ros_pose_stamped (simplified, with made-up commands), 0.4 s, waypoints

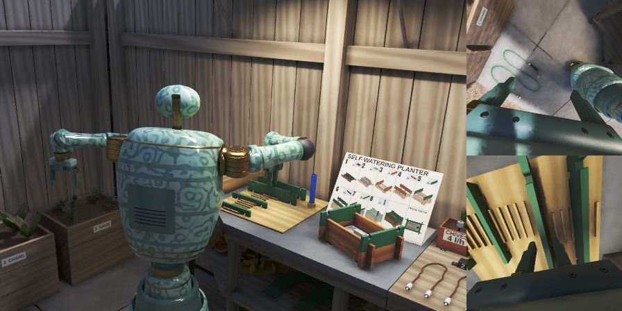R 553 -300 84, -1 -1 -100, 91 -41 -1, 32. L 174 574 100, 0 0 -100, 0 -100 0, 110. Base. Camera -1385 -631 813, 92 25 -29, 27 -96 3
right_pose: {position: {x: 0.5533, y: -0.3001, z: 0.0845}, orientation: {x: 0.839, y: 0.544, z: -0.007, w: 0.001}}
right_gripper: {position: 0.0321}
left_pose: {position: {x: 0.1744, y: 0.5743, z: 0.1004}, orientation: {x: 1.000, y: 0.000, z: 0.000, w: 0.000}}
left_gripper: {position: 0.1100}
base: {forward: 0.0000, left: 0.0000, turn_left: 0.000}

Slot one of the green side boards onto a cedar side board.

right_pose: {position: {x: 0.5537, y: -0.3007, z: 0.0572}, orientation: {x: 0.839, y: 0.545, z: -0.007, w: 0.001}}
left_pose: {position: {x: 0.1745, y: 0.5741, z: 0.1005}, orientation: {x: 1.000, y: 0.000, z: 0.000, w: 0.000}}
